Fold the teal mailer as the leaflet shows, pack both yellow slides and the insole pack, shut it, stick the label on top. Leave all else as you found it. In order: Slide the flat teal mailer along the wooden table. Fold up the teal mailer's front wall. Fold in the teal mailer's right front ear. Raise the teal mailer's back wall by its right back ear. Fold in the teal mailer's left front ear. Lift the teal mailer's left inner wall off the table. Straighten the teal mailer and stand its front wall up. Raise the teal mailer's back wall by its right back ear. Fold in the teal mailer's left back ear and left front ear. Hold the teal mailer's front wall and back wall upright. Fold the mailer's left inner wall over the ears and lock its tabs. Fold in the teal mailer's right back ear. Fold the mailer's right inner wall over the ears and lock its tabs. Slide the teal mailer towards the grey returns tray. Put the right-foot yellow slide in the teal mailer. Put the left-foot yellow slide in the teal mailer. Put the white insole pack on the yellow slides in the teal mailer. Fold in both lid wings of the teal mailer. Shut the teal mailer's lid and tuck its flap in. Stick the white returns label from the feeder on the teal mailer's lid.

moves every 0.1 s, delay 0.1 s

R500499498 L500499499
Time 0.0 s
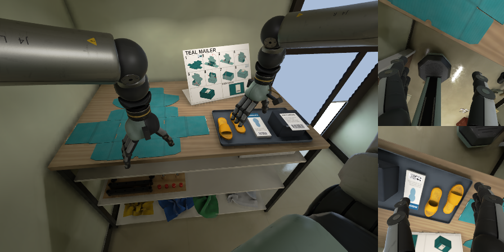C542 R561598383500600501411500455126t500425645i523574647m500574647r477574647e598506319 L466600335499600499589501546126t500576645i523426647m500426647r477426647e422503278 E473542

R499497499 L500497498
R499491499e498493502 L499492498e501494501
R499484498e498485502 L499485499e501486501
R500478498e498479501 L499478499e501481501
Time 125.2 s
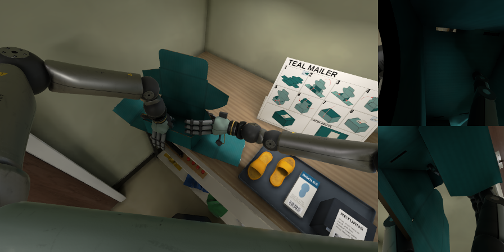C554 R506636363411517542455462419126t500418641i523575646m500576646r477576645e619583288 L470662359504599516541484590126t500576645i523426647m500426647r477426647e407553327 E506554

R494498500t500503502i500502499m500502499r500502499 Lt500493503
Rt500504502
Rt500505503
hold
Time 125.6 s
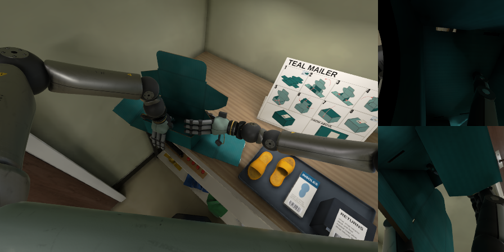C554 R506636363411517542455462420126t500418641i523576646m500576645r477576645e619583288 L470662359504599516541483590126t500576645i523426647m500426647r477426647e407553327 E506554

Rt500506504
hold
Rt500507503
hold
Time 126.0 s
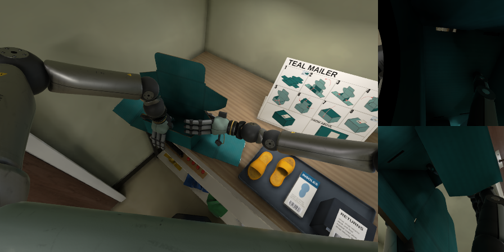C554 R505636363411517542455461420126t500419643i523577645m500577645r477576645e619583288 L470662359504599517541483590126t500576645i523426647m500426647r477426647e407553327 E506554

hold
R497502500t500504502 Lt500492504
R497506500
R497508500
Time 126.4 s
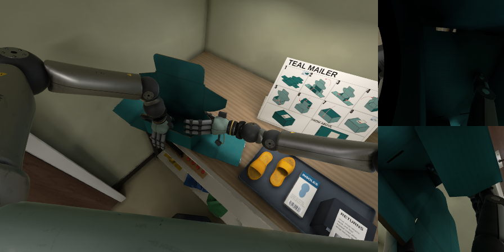C554 R505636363411517542455462419126t500423644i523577645m500577645r477576645e618583288 L470662359504599517541483590126t500576645i523426647m500426647r477426647e407553327 E506554

R497508500t500503501 L498510498t500493503
Lt500493502
R496505498499499500500t500502501 Lt500494502
Lt500495501
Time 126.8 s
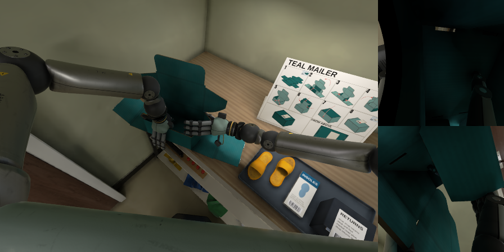C554 R505638363411517542455462419126t500423644i523578644m500577645r477576645e617584289 L470662359504599516541484590126t500574646i523426647m500426647r477426647e407552327 E506554

R497505498t500501501
hold
R497507498t500502501i500498501
R497509498 Lt500495502
R497510498
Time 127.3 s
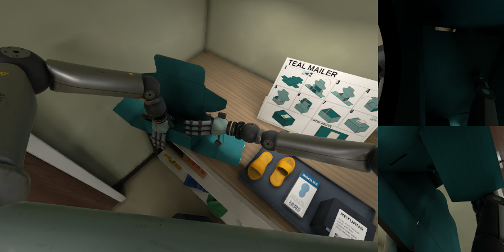C554 R505638363410517541455461419126t500422644i523579644m500577645r477576645e617584289 L470662359504599516541484590126t500575645i523426647m500426647r477426647e408552327 E506554

R497510497t500502500i500496502
R497510497t500501500
R497510497i500494503 Lt500495502
R498510497
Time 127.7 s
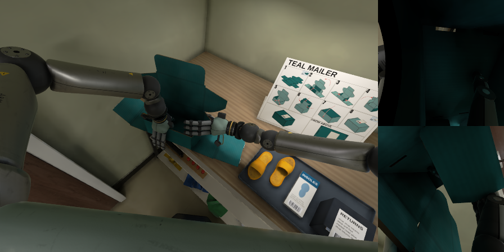C554 R505639363410517541456460420126t500422643i523580643m500577645r477576645e617584289 L470662359503599515541485590126t500575645i523426647m500426647r477426647e408553327 E506554

R498510497i500493503
Ri500492504
Ri500491504 Lt500495502
L499500500500500500500
Rt500500501i500491504 L498496497499500501500
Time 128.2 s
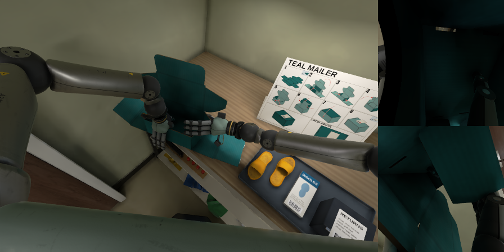C554 R505639363410518540456459420126t500422643i523579644m500577645r477576645e617584289 L470662359504599515541485590126t500575645i523426647m500426647r477426647e408553327 E506554

Ri500491504 L496491494
L495482492t500498501
Rt500502501i500490505 L494474492t500502500
Rt500503501 L494470493t500504499
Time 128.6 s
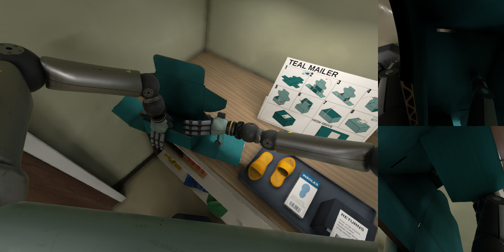C555 R505639363410518540456459420126t500420643i523579644m500577645r477576645e617584288 L469658356503599514541486590126t500571647i523426647m500426647r477426647e406550326 E506554

Ri500489505 L493472493
Rt500504501 L495484495t500502499
L499495498
Ri500489504
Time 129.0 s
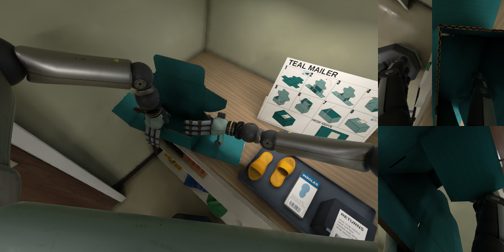C555 R505639363410518540456459420126t500421643i523578645m500577645r477576645e617584289 L467647354503599515541485590126t500575646i523426647m500426647r477426647e402544324 E506554

Ri500489504
Rt500502501
R500499499500500500500
hold
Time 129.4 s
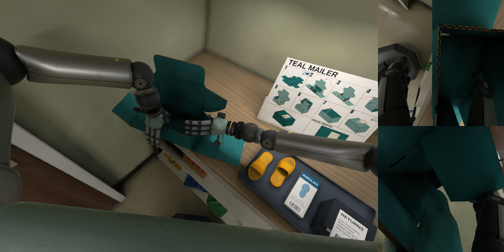C555 R505639363410517540457458420126t500422643i523576645m500577645r477576645e617584288 L467647354503599514541486590126t500575645i523426647m500426647r477426647e402544324 E506554

hold
R499500499t500501501i500498501
Ri500499500
R500499499500500500500i500501500
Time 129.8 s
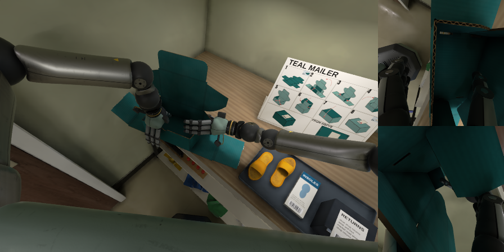C555 R505638362410518539457457421126t500422643i523570648m500577645r477576645e617584288 L467647354503599514541486590126t500575645i523426647m500426647r477426647e402544323 E506554

Ri500502499
Ri500503499
Ri500503499
Ri500504498
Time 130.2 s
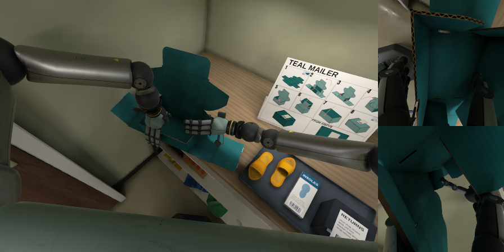C555 R505638363410518539457457421126t500422644i523572647m500577645r477576645e618584288 L467647354503599514541486590126t500575645i523426647m500426647r477426647e402544323 E506554

hold
hold
R499504498502500500500t500498498i500505497m500503498r500504498
R499509497504500499500t500497497i500505497m500504497r500505497
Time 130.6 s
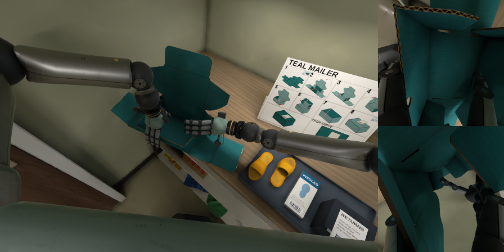C555 R505638363410518540457458420126t500422644i523576645m500577645r477576645e618584288 L467647354503599514541486590126t500575645i523426647m500426647r477426647e402544323 E506554

R499509496504500499500i500505497
Ri500503499
hold
Rt500501500m500501500 Lm500501500
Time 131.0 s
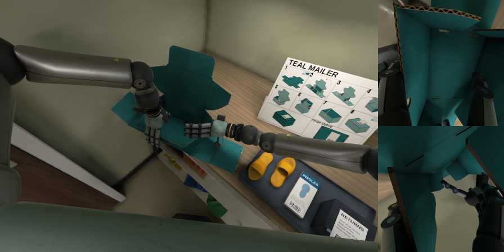C555 R505641362410517540456461419126t500419641i523582642m500581642r477581642e617586288 L467647354503599514541486590126t500575645i523426647m500426647r477426647e402544323 E506554

Rt500502501
Rt500503502
hold
Rt500503502
Rt500503502 Li500499500
Rt500503502
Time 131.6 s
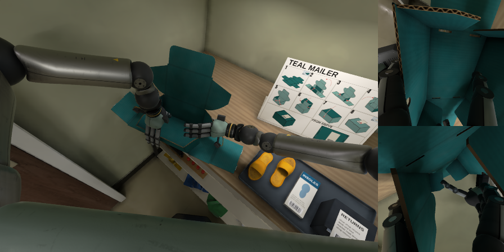C555 R505641362410517540456461419126t500420641i523582642m500582642r477581642e617586288 L467647354503599514541486590126t500575645i523426647m500426646r477426647e402544323 E506554

hold
Li500501500
hold
hold
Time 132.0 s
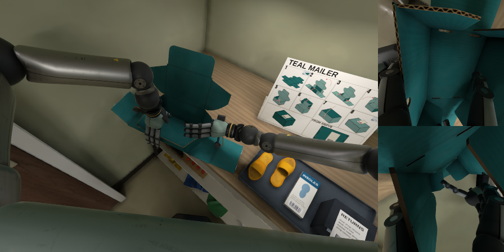C555 R505641362410517541456461419126t500421642i523582642m500582642r477581642e617586288 L467647354503599514541486590126t500575645i523425647m500426646r477426647e402544323 E506554

Rt500501501 L497509496498502501500
L494518492495503502500
L492522490494503503500
Rt500500501 L493521490494503503500
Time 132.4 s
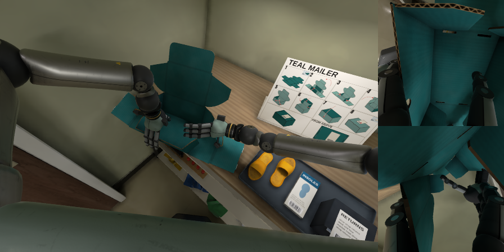C555 R505641362410517540456461419126t500421643i523582642m500582642r477581642e617586288 L465652352501600509544491590126t500575645i523426646m500425646r477426647e402546324 E506554

Rt500499499 L496517494i500501500
Rt500498499 L498514498499501501500
Rt500498498 L500511502m500504503
Rt500497498 L502511503i500503501m500506503
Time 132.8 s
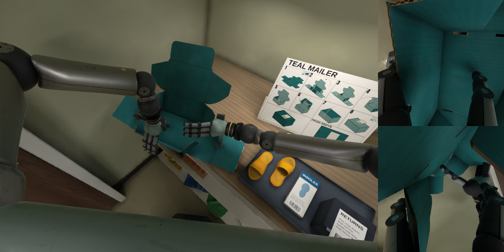C554 R505640363410519540456461419126t500420642i523582642m500582642r477581642e617585289 L463657350498600504546497589126t500575645i523424645m500422644r477426647e404549326 E506554

Rt500497498 L503512504m500508504
L503512504i500503502m500511505
L503511505m500512506
L503511505i500503502m500513506
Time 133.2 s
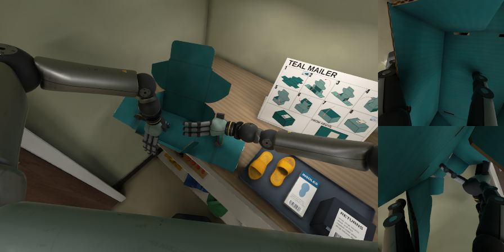C554 R505640364411520540455461420126t500418641i523582642m500582642r477581642e617584291 L464658350498600505547496588126t500576645i523424646m500420644r477426647e405550327 E506554

Lt500499500i500502501m500508503r500501500
Lt500496502m500506502r500503501
Lt500495502i500502501m500504502
L504509505498499502500t500494502i500504501r500503501
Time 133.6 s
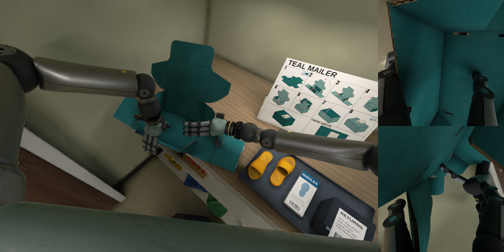C554 R504640364411521540455461420126t500417640i523582642m500582642r477581642e617584291 L463658350499600506547495588126t500575645i523423645m500421644r477427647e405550326 E506554

L504508505496499503500
L504508504495500504500m500507503
L504508503495500504500
R503504501 L503509503494499504500
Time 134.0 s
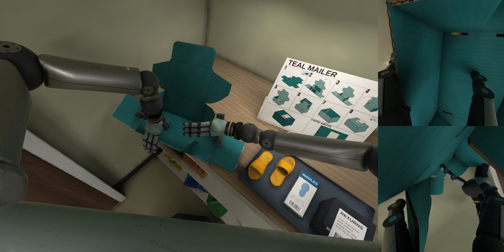C554 R505640363411520540455461420126t500417640i523582642m500582642r477581642e617584290 L464657351495600502547500588126t500573646i523425645m500420643r477429648e407550327 E506554

R503503502 L503508502494499505500
R504501505 L503508502494500506500t500498501
R505499507 L503508502494500506500t500499500i500501501m500504502r500499499
R505498508 L503508501493499505500t500501500e524500508
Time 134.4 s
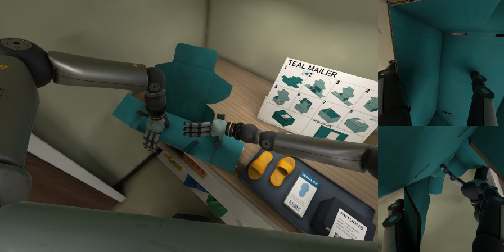C554 R505641364410518541455461420126t500417640i523582642m500582642r477581642e617585290 L464656351491600498546507588126t500572646i523425645m500421644r477429648e412549329 E506554

R504497507 L503508500493499505500e526497508
R503497507 L502508500493500506500t500501500r500499500e528498508
R503497507 L503508501492500507500t500499500m500504502e531500509
R503498507 L503508501492500507500t500498501i500503502m500505503r500501501
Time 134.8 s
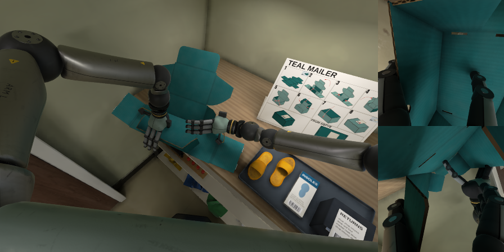C554 R507640367410517540456461419126t500417640i523582642m500582642r477581642e616585290 L464655351486599492546513588126t500572646i523424645m500421644r477428647e417546331 E506554

R503497507 L502508500492500507500
L502508499492500507500i500503501
R500499501 L502508499492500507500e532503506
Rt500500501 Lt500501500i500501500m500503501r500499500
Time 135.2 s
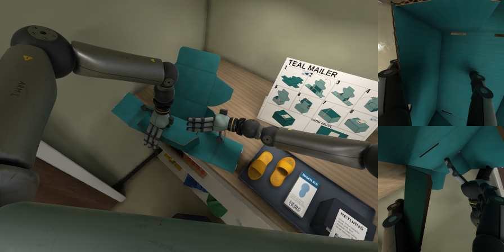C554 R508639368410517540456461419126t500417640i523582642m500582642r477581642e616585290 L465654352480597486545522587126t500571647i523426646m500423645r477429648e425545332 E506554

Lm500502501
Lt500503499i500499500
hold
Lm500502501
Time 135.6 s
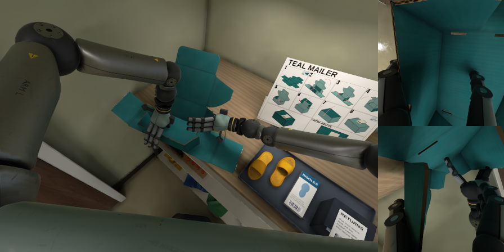C554 R508639368410517541456461419126t500416640i523582642m500582642r477581642e616585290 L465654352479597485544523587126t500571647i523425646m500422645r477428648e428543332 E506554

Rt500502501 Lt500502499
R500500501 L501510499t500500499i500502501m500503502
R502498502499501499500 L504510501496499503500
R504496504 L507510503
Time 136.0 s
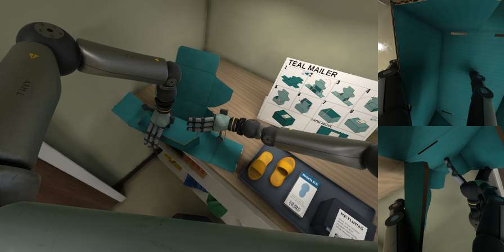C554 R508639369410517541456461419126t500417641i523582642m500582642r477581642e616584290 L465653353478596485544524587126t500570647i523425646m500421644r477428648e428543332 E506554

R505495504499501500500 L509510503496499502500t500503499i500501500m500504501
R505495504499501500500t500501500 L510511503t500506499m500503501
R505494504498501500500 L511511504497499502500t500509498i500499500r500499499
R506494504498501500500 L511511504i500499500
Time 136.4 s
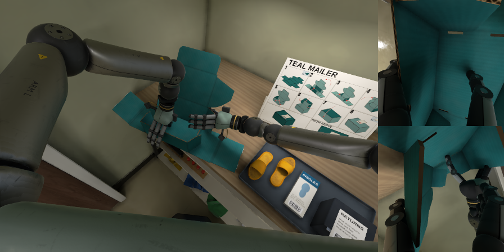C554 R510636370411518542454460421126t500417641i523582642m500582642r477581642e618583290 L468653355478596483542525587125t500564649i523425646m500422644r477428648e432544333 E506554

R506495504499501500500 L511511504
R506495503499502500500 L511511503497499502500t500507498i500502501
R505494503 L510511503t500505498m500504502r500501500
R505495503499501500500t500500499 L509511503i500503501
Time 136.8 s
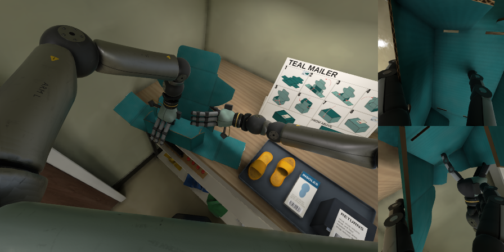C554 R513634372412519544453458423126t500418641i523582642m500582642r477581642e619581289 L472653357478596482540526588126t500568648i523423645m500421644r477427647e437545333 E506554

L505511501498500501500t500502499r500501501
Lt500503499
Rt500499500 L501511498
hold
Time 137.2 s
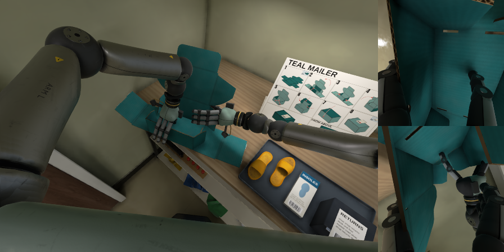C554 R514633372412519544452457423126t500418640i523582642m500582642r477581642e620581288 L473653359479596482540526588126t500568648i523424645m500421644r477428648e439546333 E506554

R499500501t500499500 Lt500502499m500505502r500501500
R497502501
R494504501
R492506500
R492506500 L502511499
